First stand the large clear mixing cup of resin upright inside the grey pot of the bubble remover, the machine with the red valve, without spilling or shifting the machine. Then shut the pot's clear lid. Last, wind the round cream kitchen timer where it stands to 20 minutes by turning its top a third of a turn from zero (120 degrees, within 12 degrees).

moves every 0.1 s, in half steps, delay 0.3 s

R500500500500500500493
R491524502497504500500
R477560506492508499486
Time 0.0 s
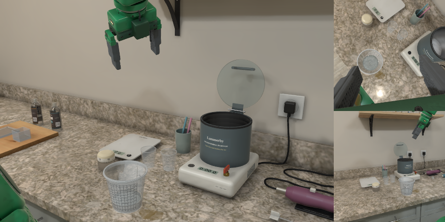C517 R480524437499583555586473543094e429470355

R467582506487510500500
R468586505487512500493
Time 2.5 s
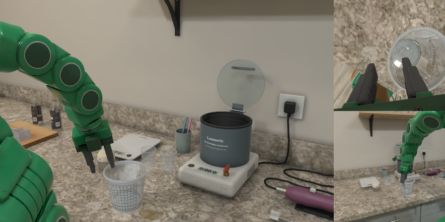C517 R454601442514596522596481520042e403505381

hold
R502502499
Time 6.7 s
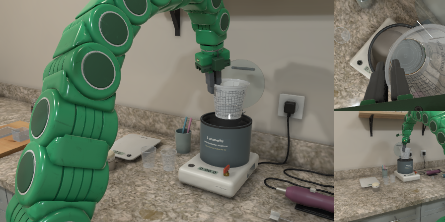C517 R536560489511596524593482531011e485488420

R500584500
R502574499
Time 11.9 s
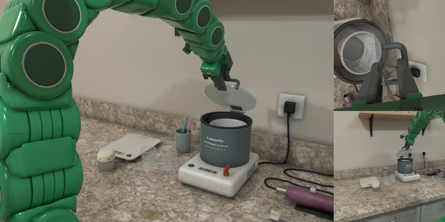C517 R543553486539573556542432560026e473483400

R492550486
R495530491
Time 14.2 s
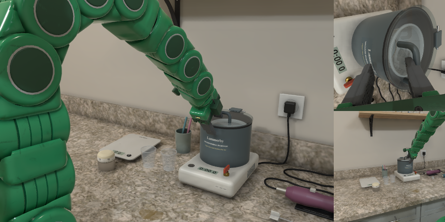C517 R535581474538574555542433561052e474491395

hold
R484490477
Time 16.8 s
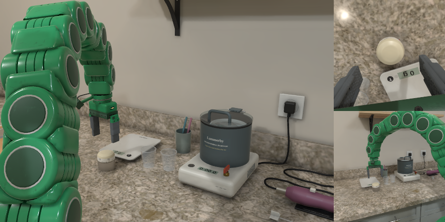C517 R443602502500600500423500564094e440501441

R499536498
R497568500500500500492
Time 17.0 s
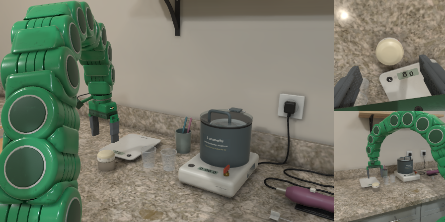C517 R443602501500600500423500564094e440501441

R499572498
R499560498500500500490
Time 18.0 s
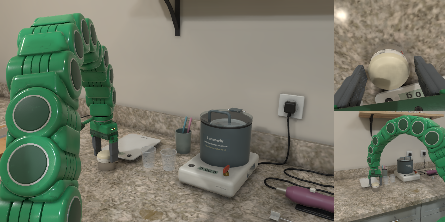C517 R443621501500600500423500564072e440511448

hold
hold
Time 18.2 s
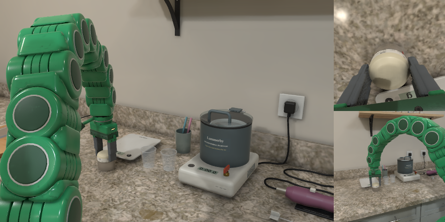C517 R443621501500600500423500564061e439511448

R500502500
R500506500501504502500
R500508500503528500500
R500508500502556499500
R500508500501582502500
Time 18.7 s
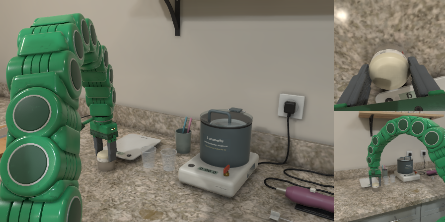C517 R443621501500600500424500565061e439511448

R500508500503600500500
R500508500502606499500
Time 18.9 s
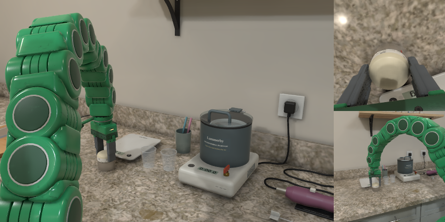C517 R443621501500600500434500575061e439511447

R499508498503606500500
R499508498503606500500
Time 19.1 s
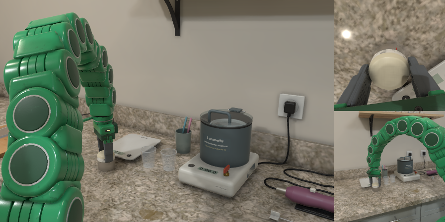C517 R443621501500600500454500589061e437511447

R499508498500606500500
R499508498500606500500
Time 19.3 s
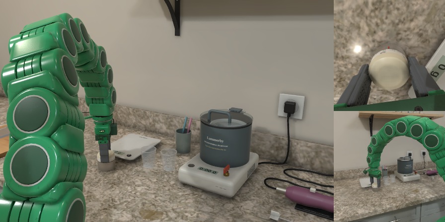C517 R443621501500600499502501600061e435512447

R499508498502604499500
R499508498502590499500
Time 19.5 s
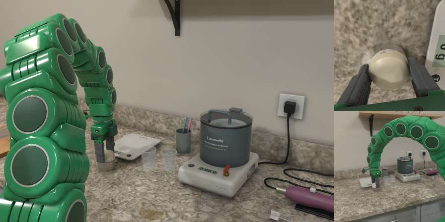C517 R443621501500600500541500591061e432513447

R498510501502572499500
R498510501499540498500
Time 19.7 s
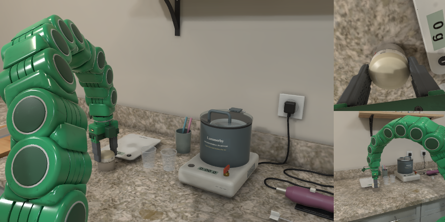C517 R443621501500600500574500567061e431514446

R498510501500514500500
hold
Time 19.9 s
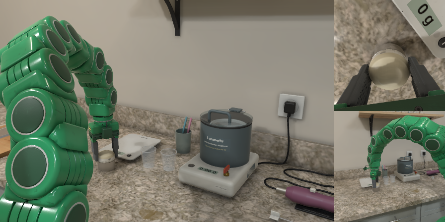C517 R443621501500600500591500541061e429515446

hold
R500500500500500500500
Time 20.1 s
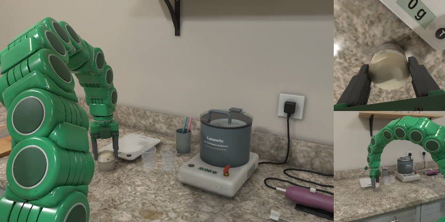C517 R443621501499600499595501531061e429515446

hold
hold
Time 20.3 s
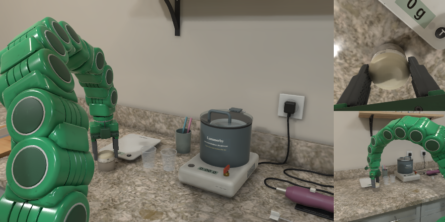C517 R443621501499600499595501530061e429515446

hold
R500500500
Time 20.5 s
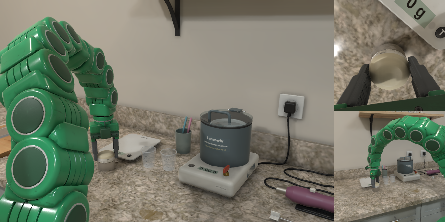C517 R443621501499600499595501530061e429515446

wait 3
R500500500500500500511
hold
hold
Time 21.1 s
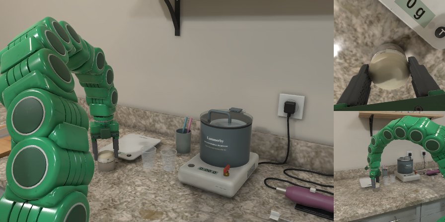C517 R443621501499600499595501530061e429515446

hold
R500494500500500500522
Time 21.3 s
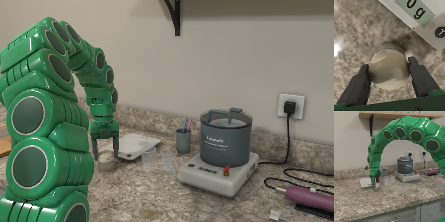C517 R443621501499600499596501530068e429515446

R498468501500500497500
R498436501503500498500
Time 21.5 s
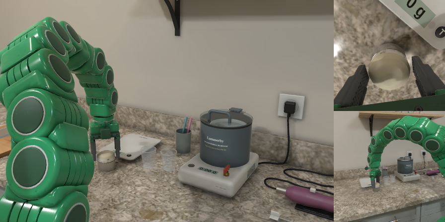C517 R443621501499600499596501530072e429515446

R498416497514500499500
R499408493526500500500
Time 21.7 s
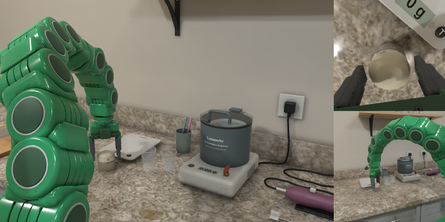C517 R443620501499600499596501530086e429515446

R498404491533500500500
R499400493534500499500
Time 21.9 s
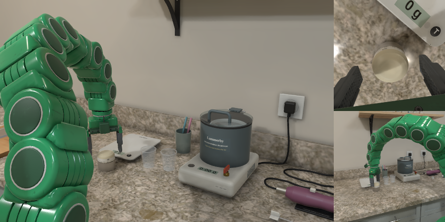C517 R443613501500600501595500530094e428511443

R499434493523500500500
R499474498
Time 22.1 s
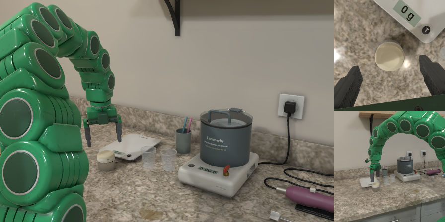C517 R443603500500599510595497530094e427504435

hold
hold
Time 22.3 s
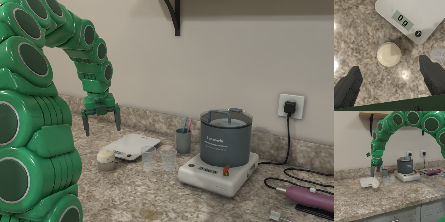C517 R443595500500598521595494529094e426497424

hold
hold
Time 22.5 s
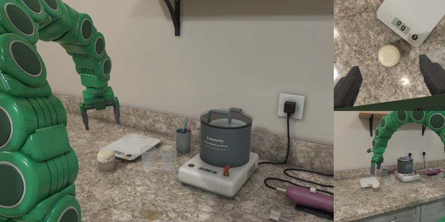C517 R443589499500596528596492529094e426495421

hold
hold
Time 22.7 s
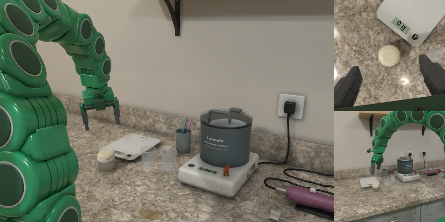C517 R442589499500596528596492529094e426495421

hold
hold
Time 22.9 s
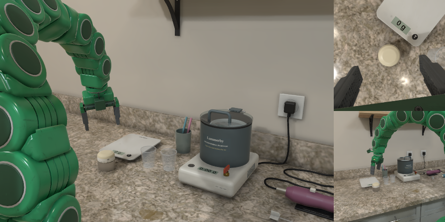C517 R443589499500596527596492529094e426495421

hold
hold
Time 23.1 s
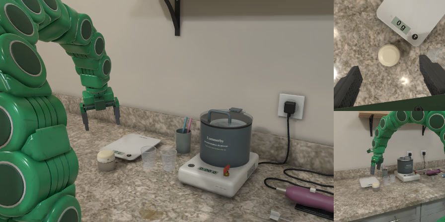C517 R443589499500596527596492529094e426495421

hold
hold
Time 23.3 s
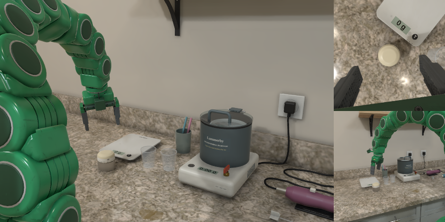C517 R443589499500596527596492529094e425495421

hold
hold
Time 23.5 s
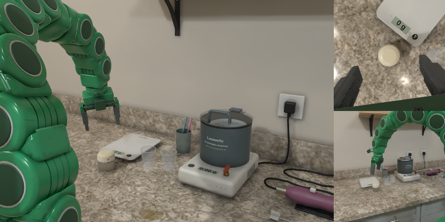C517 R443589499500596527596492529094e425495421

hold
hold
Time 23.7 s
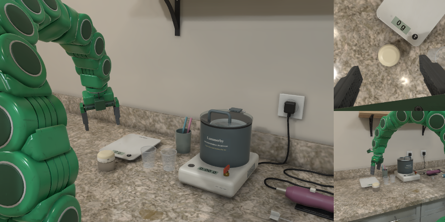C517 R443589499500596527596492529094e425495421

hold
hold
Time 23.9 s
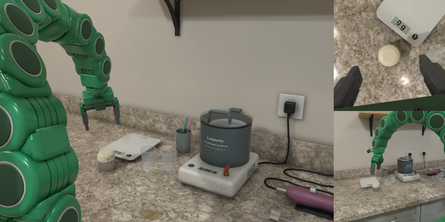C517 R443589499500596527596492529094e425495421

done
